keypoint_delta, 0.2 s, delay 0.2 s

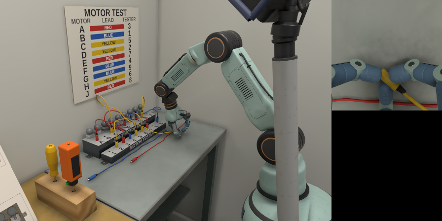R 90 570 1140, 33 94 9, -91 34 -25, 10, tips 0 -15 131, 11 5 132, -11 5 132. Base. Camera 587, 1 37 93, 100 -3 0

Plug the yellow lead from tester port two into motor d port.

R500478500490503498509496503t500511492i482491485m518491485 B500500500
